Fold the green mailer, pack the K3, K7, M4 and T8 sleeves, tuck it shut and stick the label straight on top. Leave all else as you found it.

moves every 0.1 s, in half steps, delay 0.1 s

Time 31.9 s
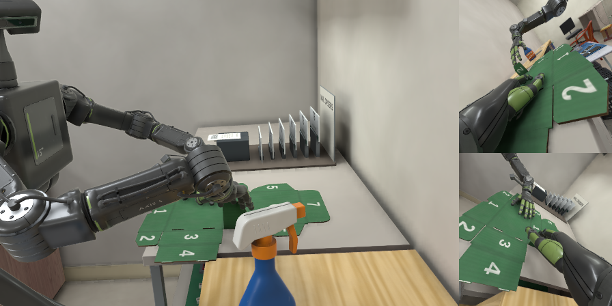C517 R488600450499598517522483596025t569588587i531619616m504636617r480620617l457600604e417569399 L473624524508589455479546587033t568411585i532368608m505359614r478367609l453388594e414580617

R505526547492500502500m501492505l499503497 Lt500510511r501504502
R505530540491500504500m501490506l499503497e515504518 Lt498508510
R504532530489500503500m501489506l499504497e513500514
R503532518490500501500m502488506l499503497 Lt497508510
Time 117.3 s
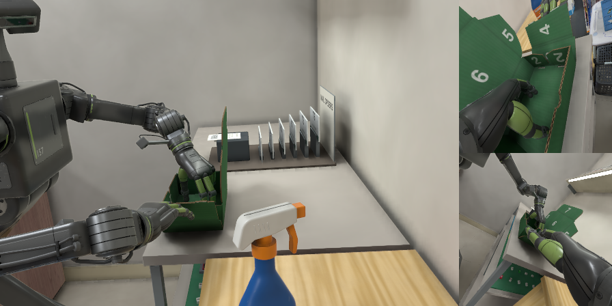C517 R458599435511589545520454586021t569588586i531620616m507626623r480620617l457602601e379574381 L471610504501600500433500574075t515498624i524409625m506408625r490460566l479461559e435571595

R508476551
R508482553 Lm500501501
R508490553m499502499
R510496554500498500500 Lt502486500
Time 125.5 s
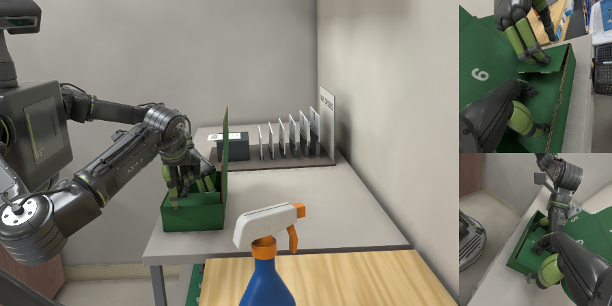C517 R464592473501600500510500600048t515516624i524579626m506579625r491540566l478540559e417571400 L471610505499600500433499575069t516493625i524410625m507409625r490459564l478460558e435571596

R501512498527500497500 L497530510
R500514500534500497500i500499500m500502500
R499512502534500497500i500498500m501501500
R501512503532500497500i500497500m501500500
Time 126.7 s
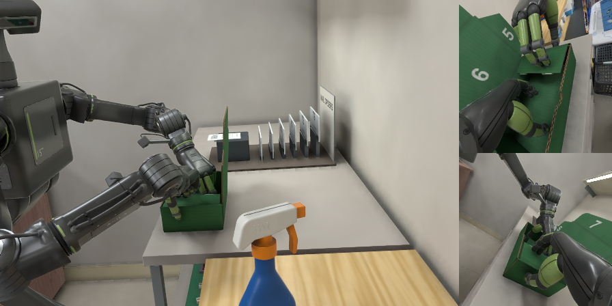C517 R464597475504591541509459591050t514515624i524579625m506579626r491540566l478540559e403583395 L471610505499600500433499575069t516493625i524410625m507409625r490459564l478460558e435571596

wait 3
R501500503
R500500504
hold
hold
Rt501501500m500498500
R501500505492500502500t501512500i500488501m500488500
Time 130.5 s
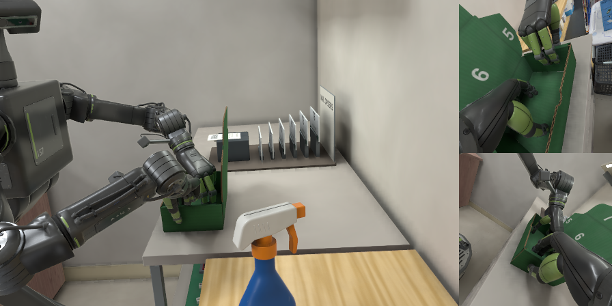C517 R464602471502595530507470595014t515533623i524562625m506562625r490541561l479541555e404581395 L471610505499600500433499575069t516494624i524410625m507409625r490459564l478460558e434571596

R500500500530502496500t502519494i498488496m499488495r500500499l500500499
R501500503517502498500t502520493i498487495
Rt503521492i497487495m499487494r500500499
hold
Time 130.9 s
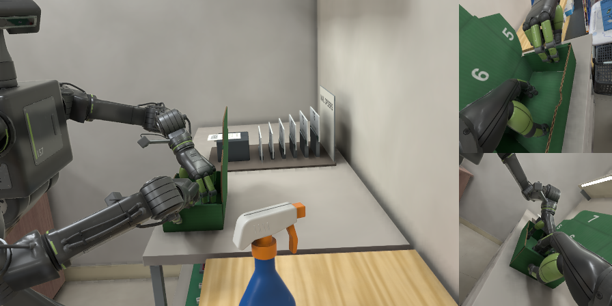C517 R464602471504588548508452587013t515534623i524561626m506562626r490542559l478541554e399585394 L471610505500600501433499575069t516494624i524410625m507409625r490459564l478460558e434571596

Rt503523491i497486494m500486493r500501499
R501500503500500500500
Rt504524490i498485494m500485492r500500499l500500499
hold
Rt504525489i498483493m499484491r499500499
R501500503500500500500t504526489m499483491l501501499
Rt504527488i497482493r500501499
hold
Rt504529487i496481492m498482490r500501499l500500499
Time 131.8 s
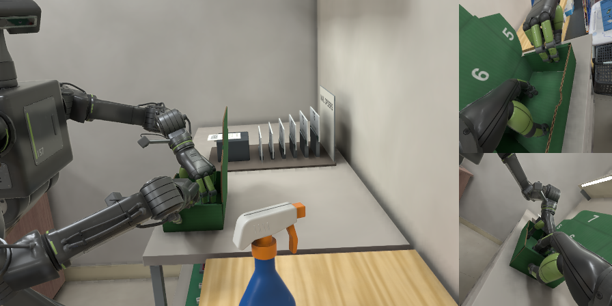C517 R464602471504588547507453588012t516535623i524562626m507562626r490543557l479542552e399585394 L471610505499600500433499575069t516494625i524410625m507409625r490459564l478460558e434571596

Rt503526489i497483493m498484492
R501498505493500500500t501511497i499493498m499493497
R501498510480498502500t500499500i500501500m501501500r500500501l500500501
R502498513475498504500
R503498511473500503500
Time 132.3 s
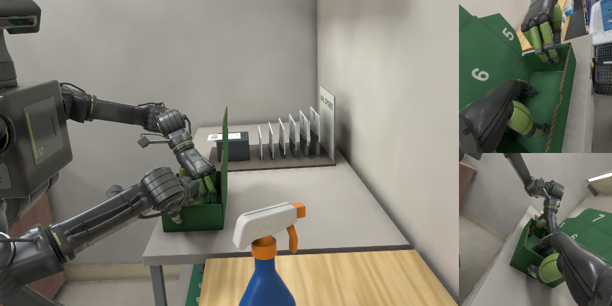C517 R464602471503592539507461592016t516532623i524563626m507563626r490543557l478542552e401583394 L471610505500600500433499575069t516494625i524410625m507409625r490459564l478460558e434571596

R502500508471500502500
R500500507471500502500
R502500508470500504500t500500501i499498499m498498499r500498505l501498504
R502502508470500504500t500503500i499495499m498495498r500497508l501498507
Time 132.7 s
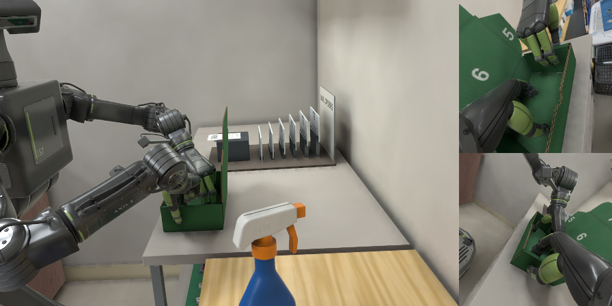C517 R464602472502598519508481598019t515531623i524564626m508564626r490543558l478541552e407579396 L471610505499600500433499575069t516494625i524410625m507409625r490459564l478460558e434571596

R501502505480500502500t501510498i499493499m499493498r500498504l501499504
Rt501515495i499493498m500493497r500501498l500501498
R502500501498500499500t501511497i499496499m500496499r500500497l501500498
Rt500507498i500497499m500498499r500500497l501501498
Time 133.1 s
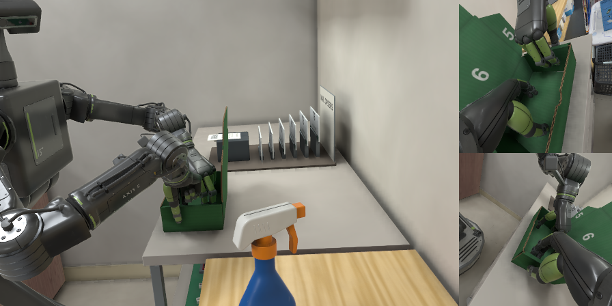C517 R464602472500600507508493599015t515531624i524561625m507561625r490541562l479540556e411576398 L471610505499600500433499575069t516494625i524410625m507409625r490459564l478460558e435571596

Rt500508498r500500497l500501498
Rt501519494i499492497m499492497l500500498
Rt503531487i497485495m499486494r500501498l500500498
Rt504534483i497483493m499484492r500501498
Rt504535483i497482493m499483493l500501498
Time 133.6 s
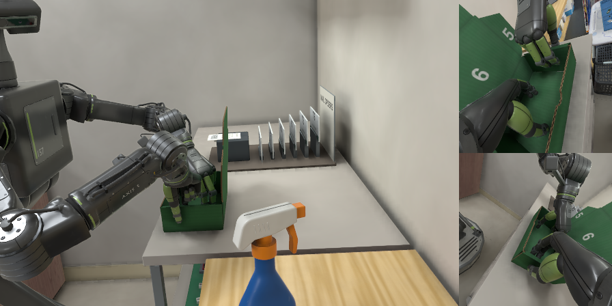C517 R464602472501600507508493599013t515532624i524560625m506561625r490541558l479541553e411576398 L471610505499600500433499575069t516494625i524410625m507409625r490459564l478460558e435571596

Rr499501498
hold
R500500500509500501500
R501500498522500499500
R501500498527500497500
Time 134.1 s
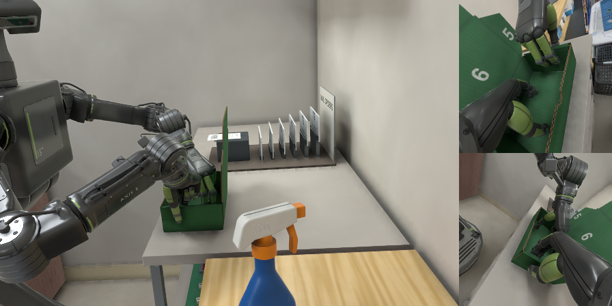C517 R464602472501599512508488599013t515533624i524560625m506561625r490542556l478542551e410577397 L471610505499600500433499575069t516494625i524410625m507409625r490459564l478460558e435571596

R501500498529500498500
R501498498529500498500
R500498500530500496500i496481492m499482491
R502498501530500496500
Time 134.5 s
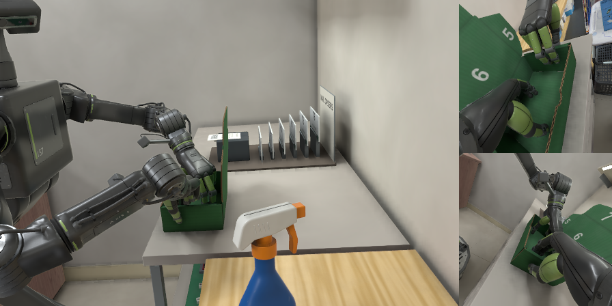C517 R464602471502595530508470595012t515535623i524561626m506562626r489542556l478542551e404581395 L471610505499600500433499575069t516494624i524410625m507409625r490459564l478460558e434571596

R502498501532500497500
R502496504522500499500t504531485i498479491m498480489
hold
hold
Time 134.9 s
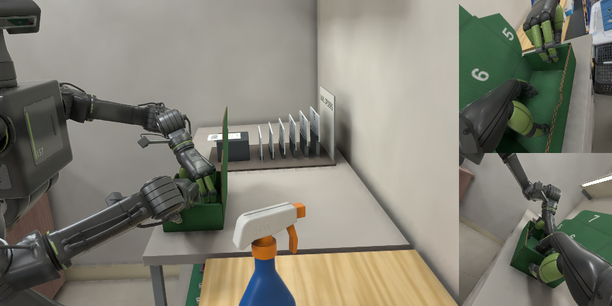C517 R464602471504588547507453588011t514536622i522561626m505562627r489542556l478542551e399585395 L471610505500600501433499575069t516494624i524410625m506409625r490459564l478460558e434571596

hold
R501500503500500500500
hold
Rt504529486m502479488
hold
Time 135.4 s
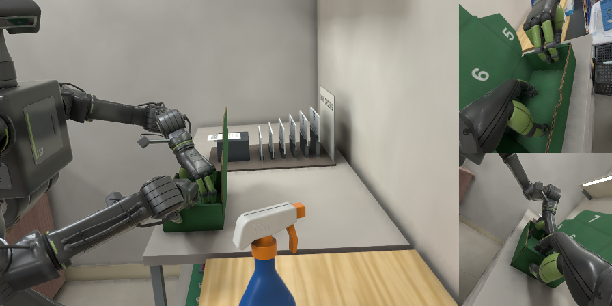C517 R464602471504589546507453588011t514536622i523561626m503562627r489542556l478542551e399585394 L471610505499600500433499575069t516493625i524410625m507409625r490459564l478460558e434571596

R502500501500500500500
hold
hold
hold
R503498506493502500500t502524490i498483493m502482490
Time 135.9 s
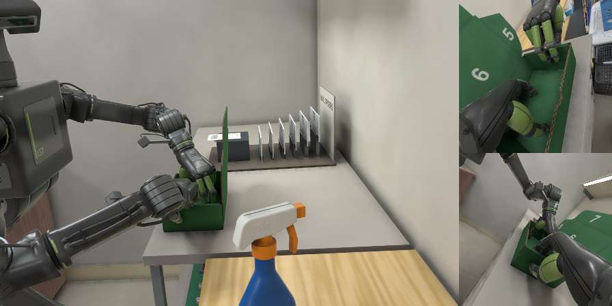C517 R464602470503589546507454589011t514536622i523561626m503562627r489542556l478542551e399585394 L471610505499600500433499575069t516493625i524410625m507409625r490459564l478460558e434571596

R505494512480500502500t501509497i499493498m501493497
R504494514471500502500t500499500i500501500m500501500
R504496514468500503500i500502500m499502500
R503498511468500503500t500501499
